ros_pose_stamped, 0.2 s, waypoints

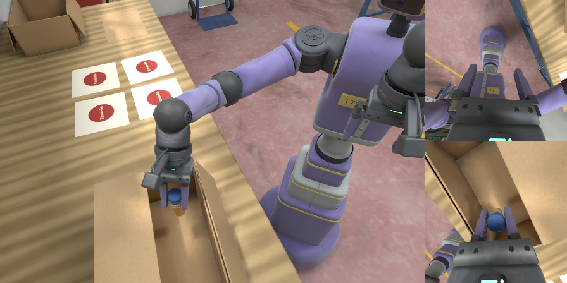R 511 -315 145, 48 16 -86, 31 -95 0, 29. L 328 -11 279, 0 0 -100, 0 -100 0, 68. Camera 711 -131 645, -57 -27 -77, -40 91 -2
right_pose: {position: {x: 0.5114, y: -0.3152, z: 0.1453}, orientation: {x: -0.953, y: -0.154, z: -0.258, w: 0.042}}
right_gripper: {position: 0.0286}
left_pose: {position: {x: 0.3281, y: -0.0114, z: 0.2795}, orientation: {x: -1.000, y: 0.000, z: 0.001, w: 0.001}}
left_gripper: {position: 0.0680}

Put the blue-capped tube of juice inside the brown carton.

right_pose: {position: {x: 0.5141, y: -0.3185, z: 0.1078}, orientation: {x: -0.953, y: -0.153, z: -0.258, w: 0.042}}
right_gripper: {position: 0.0229}
left_pose: {position: {x: 0.3279, y: -0.0113, z: 0.2795}, orientation: {x: -1.000, y: -0.001, z: 0.000, w: 0.001}}
